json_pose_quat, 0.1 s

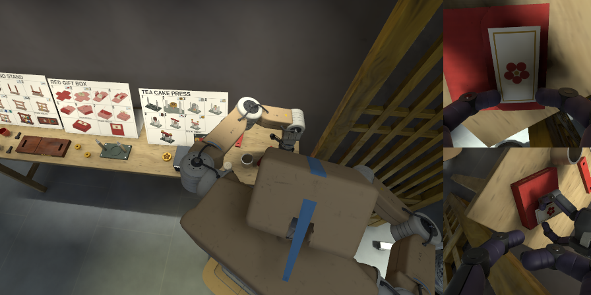R 355 54 148, 22 50 -84, 33 77 55, 0, tips 0 0 146, 0 11 108. L 430 170 47, 0 0 -100, 100 -5 0, 33, tips 0 26 130, 0 -24 131. Base. Camera -133 26 1148, 35 33 -88, 61 -79 -5
{"right": {"position": [0.355, 0.054, 0.148], "rotation": [0.060, 0.193, 0.938, 0.280], "gripper": 0.000, "thumb": [0.000, 0.000, 0.146], "index": [0.000, 0.011, 0.108]}, "left": {"position": [0.430, 0.170, 0.047], "rotation": [0.002, -0.724, -0.690, 0.000], "gripper": 0.033, "thumb": [0.000, 0.026, 0.130], "index": [0.000, -0.024, 0.131]}, "base": [0.000, 0.000, 0.000]}

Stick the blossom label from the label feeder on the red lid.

{"right": {"position": [0.354, 0.054, 0.149], "thumb": [0.000, 0.000, 0.147], "index": [0.000, 0.012, 0.108]}, "left": {"position": [0.430, 0.171, 0.041], "rotation": [0.002, -0.723, -0.691, 0.000], "gripper": 0.018, "thumb": [0.000, 0.023, 0.128], "index": [0.000, -0.018, 0.129]}}
